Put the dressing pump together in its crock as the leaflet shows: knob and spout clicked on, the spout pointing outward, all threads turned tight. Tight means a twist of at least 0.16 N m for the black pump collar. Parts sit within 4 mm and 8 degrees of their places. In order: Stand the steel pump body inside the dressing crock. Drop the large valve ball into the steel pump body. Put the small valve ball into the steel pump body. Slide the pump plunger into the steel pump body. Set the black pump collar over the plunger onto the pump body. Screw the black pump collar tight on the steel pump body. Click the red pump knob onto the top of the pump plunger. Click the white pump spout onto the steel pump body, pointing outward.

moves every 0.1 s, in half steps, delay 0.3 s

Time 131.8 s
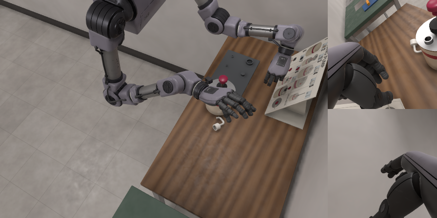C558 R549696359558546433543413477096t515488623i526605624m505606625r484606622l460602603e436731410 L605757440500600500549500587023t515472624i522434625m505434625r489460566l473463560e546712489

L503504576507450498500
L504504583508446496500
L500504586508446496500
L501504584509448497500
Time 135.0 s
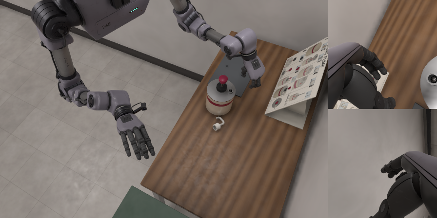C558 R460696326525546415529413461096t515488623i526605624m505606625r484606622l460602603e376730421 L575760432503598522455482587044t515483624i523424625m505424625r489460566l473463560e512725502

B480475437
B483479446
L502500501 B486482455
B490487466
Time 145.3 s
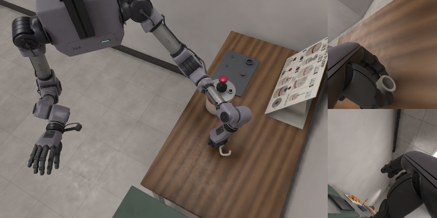C558 R385728329493546412513413453096t515488623i526605624m505606625r484606622l460602603e342763445 L547805382517596479598482500027t515475624i522434625m505433626r488457555l472461551e513743450

hold
Lt501487497i500506499m500507498l500499500
Lt500495499i500502499m500502499
Lt500501500i500499500m500499500l500501500
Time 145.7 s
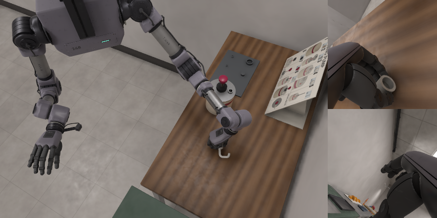C558 R385729329493546412513413453096t515488623i526605624m505606625r484606622l460602603e342763445 L547807381517596478598482496027t515475624i522434625m505433626r488457555l472461551e513743448

Ll500501500
Lt500501500i500499500
Li500499500m500499500
Lt500503500i500497500m500497500
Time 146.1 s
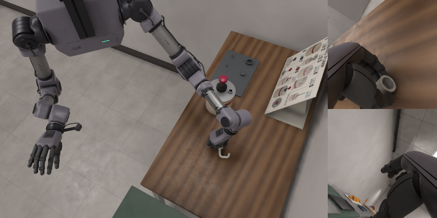C558 R385729329494546412513413453096t515488623i526605624m505606625r484606622l460602603e342763445 L547807381517596478598482496031t514477624i522432625m505431626r488457555l472461551e513743448

Lt500507500i501493500m500493500r500501503l500501502
Lt500505500r500501505l500501505
Lt501502500r500501505
Lr500501506l500501505
Lm500500499r500501505l500500504
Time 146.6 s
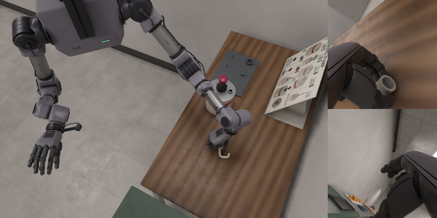C558 R385729329494546412513413453096t515488623i526605624m505606625r484606622l460602603e342763445 L547807381517596478598482496040t514481625i523427625m505426626r488458557l473462552e513743448

Lr500501504l500500503
hold
Lr500500501
Lr500500501
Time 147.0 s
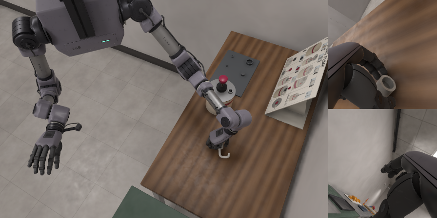C558 R385729329494546412513413453096t515488623i526605624m505606625r484606622l460602603e342763445 L547807381517596478598482496043t515482624i523425625m505424625r489459564l473462559e513743448

hold
L499496502
L496474505500492500500
L493452508498482499500
L492460504496464499500
L493482496496448499500
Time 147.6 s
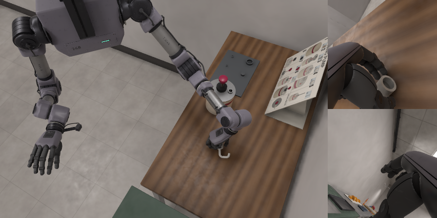C558 R385728329494546412513413453096t515488623i526605624m505606625r484606622l460602603e342763445 L547804382518596479598481499043t515482624i523425625m505424625r489460566l473462559e514743451

L495494490494440500500
L497496489494440498500
L499496489494440498500
L497498489492440498500
